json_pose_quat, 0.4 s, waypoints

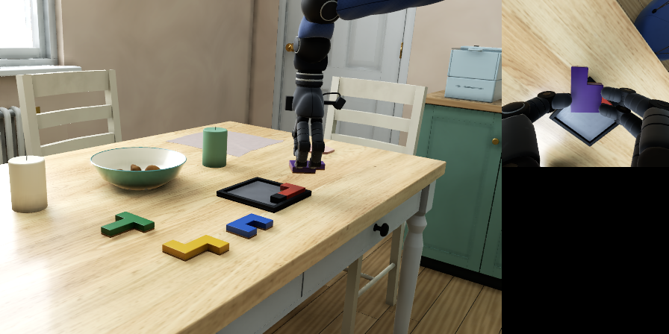R 808 -146 74, -2 1 -100, -81 59 2, 44, tips 0 -33 159, 15 34 161, -15 34 161. Base. Camera 55 684 371, 72 -64 -27, -65 -75 5
{"arm": {"position": [0.808, -0.146, 0.074], "rotation": [0.005, 0.451, -0.892, -0.008], "gripper": 0.044, "thumb": [0.000, -0.033, 0.159], "index": [0.015, 0.034, 0.161], "middle": [-0.015, 0.034, 0.161]}, "base": [0.000, 0.000, 0.000]}

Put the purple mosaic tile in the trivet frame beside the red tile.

{"arm": {"position": [0.882, -0.102, 0.065], "rotation": [0.000, 0.165, -0.986, -0.006], "gripper": 0.029, "thumb": [0.000, -0.019, 0.153], "index": [0.015, 0.023, 0.158], "middle": [-0.015, 0.023, 0.157]}}
